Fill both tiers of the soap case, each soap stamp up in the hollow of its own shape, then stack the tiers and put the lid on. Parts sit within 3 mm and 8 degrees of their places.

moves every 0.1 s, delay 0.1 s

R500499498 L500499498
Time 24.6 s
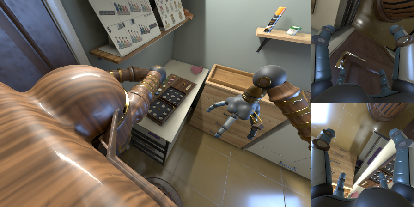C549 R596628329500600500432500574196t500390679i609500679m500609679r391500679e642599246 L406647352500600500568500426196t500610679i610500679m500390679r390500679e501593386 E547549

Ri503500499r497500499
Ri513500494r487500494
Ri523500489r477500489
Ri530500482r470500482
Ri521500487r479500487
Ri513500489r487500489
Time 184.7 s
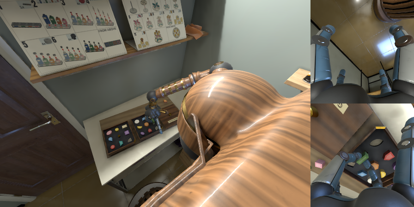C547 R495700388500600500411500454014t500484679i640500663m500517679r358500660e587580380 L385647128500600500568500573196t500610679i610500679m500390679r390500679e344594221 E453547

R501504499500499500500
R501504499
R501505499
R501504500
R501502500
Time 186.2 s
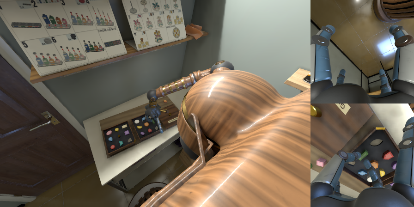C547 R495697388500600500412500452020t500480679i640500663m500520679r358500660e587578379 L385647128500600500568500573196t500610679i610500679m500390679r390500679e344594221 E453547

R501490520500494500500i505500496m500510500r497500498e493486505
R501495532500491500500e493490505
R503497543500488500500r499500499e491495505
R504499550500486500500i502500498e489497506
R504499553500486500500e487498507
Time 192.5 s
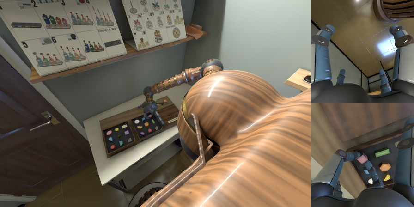C547 R488703402500600500438500422026t500478679i639500664m500524679r358500661e576578385 L385647128500600500568500573196t500610679i610500679m500390679r390500679e344594221 E453547

R502479504500499500500t500493500i504500496m500505500r498500498
R503484510500496501500i506500495r497500497
R506490522500492500500i506500495r497500497e499491501
R508495534500489500500m500501499e494493503
R510498547500485500500i501500499r498500499e493500503
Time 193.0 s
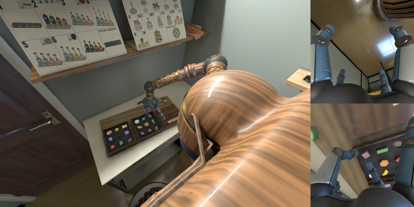C547 R490694408500600500443500418039t500471679i645500659m500529680r356500659e578572385 L385648128500600500568500573196t500610679i610500679m500390679r390500679e344594221 E453547

R513499555500481500500e492505503
R515499558500480500500e489507504
R515500557501481500500i502500498e486509505
R512500549501484500500e485510505
R509502539501487500500e486512504
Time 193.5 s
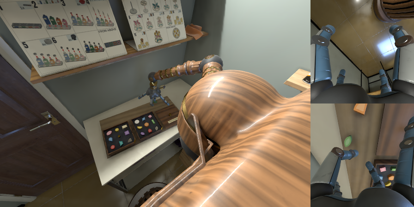C547 R497694438500600499475499403040t500470679i644500660m500529678r354500658e573574386 L385648128500600500568500573196t500610679i610500679m500390679r390500679e344594221 E453547

R506507525501491500500i503500497e488512503
R504509514502495500500
R502507506
R500505500
R500502498
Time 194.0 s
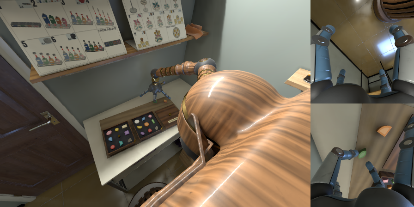C547 R500697451499600499490499401040t500470679i644500660m500529678r354500658e569579387 L385647128500600500568500573196t500610679i610500679m500390679r390500679e344594221 E453547

hold
hold
R500509499t500504499i502500498m500498500
R500518499t500506499m500496500
R500517498t500506500
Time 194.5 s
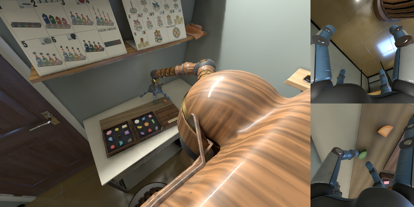C547 R500699451500600500489500401038t500471679i643500660m500529678r354500658e568581388 L385647128500600500568500573196t500610679i610500679m500390679r390500679e344594221 E453547

R501509498t500505500i503500497m500496500
R501503499t500505500m500496500
Rt500505500m500496500
Rt500505500m500495500
Rt500505500m500495500
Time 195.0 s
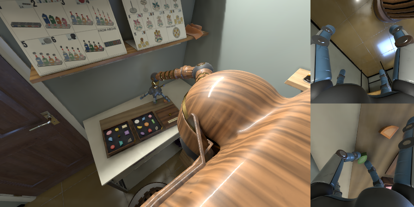C547 R500705451500600500489500401023t500480679i642500661m500523679r354500658e567585387 L385647128500600500568500573196t500610679i610500679m500390679r390500679e344594221 E453547

Rt500501500m500495500
Rt500501499i503500497m500499499r501500501
Rr502500501
Ri502500498r502500502
R500497499r502500502
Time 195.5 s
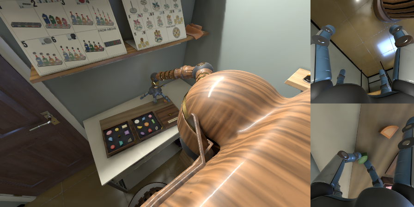C547 R500705451500600500489500401019t500482679i641500662m500521679r355500659e567584387 L385647128500600500568500573196t500610679i610500679m500390679r390500679e344594221 E453547

R500491499r502500502e497494502
R501484499r501500501e498489503
R501476499
R500472497
R500476494499502500500
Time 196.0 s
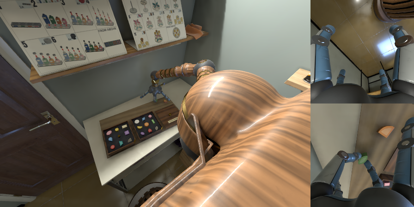C547 R500699451500600500489500401020t500483679i640500663m500522679r357500660e569580387 L385647128500600500568500573196t500610679i610500679m500390679r390500679e344594221 E453547

R501485487499507500500
R501490476500514500500e509487498
R502493464500520500500e515485495
R503495454500526500500e518487493
R503498448499530500500e519491492
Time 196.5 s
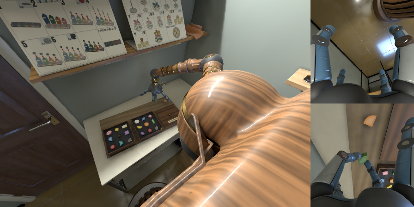C547 R500691441500600501469500405020t500483679i640500663m500522679r357500660e575571385 L385647128500600500568500573196t500610679i610500679m500390679r390500679e344594221 E453547

R503500446499531500500e524509488
R503500445499531500500e530526483
R503499446499531501500
R503501445499532500500
R502499444499532500500m500498499
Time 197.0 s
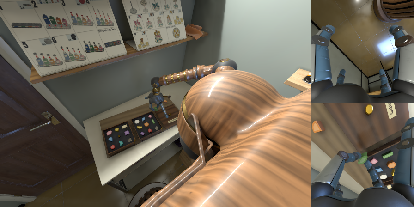C547 R501691411499600501421500439020t500483679i640500663m500522679r357500660e591576378 L385648128500600500568500573196t500610679i610500679m500390679r390500679e344594221 E453547

R503500443499532500500
R503500445499532500500
R503502451499528500500e509517490
R502505459499523500500
R501509472499516500500
